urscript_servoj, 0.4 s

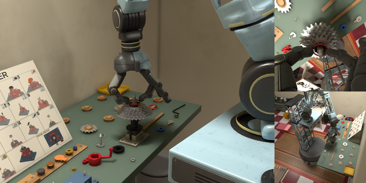R joints -22 23 -35 129 19 36 96, 525 -74 143, -5 -2 -100, -53 -85 5, 32, tips 0 -29 158, 30 106 171, 0 26 160, -30 106 171. Torso joints 510. Camera -206 791 618, 60 -72 -36, -77 -64 0
servoj([-0.3853, 0.3990, -0.6028, 2.2526, 0.3249, 0.6295, 1.6733])
rq_move(201)
set_thumb([0.000, -0.029, 0.158])
set_index([0.030, 0.106, 0.171])
set_middle([0.000, 0.026, 0.160])
set_ring([-0.030, 0.106, 0.171])
set_torso([0.510])

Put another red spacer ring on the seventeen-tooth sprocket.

servoj([-0.3757, 0.4055, -0.5945, 2.2554, 0.3362, 0.6197, 1.6612])
rq_move(225)
set_thumb([0.000, -0.025, 0.156])
set_middle([0.000, 0.020, 0.158])
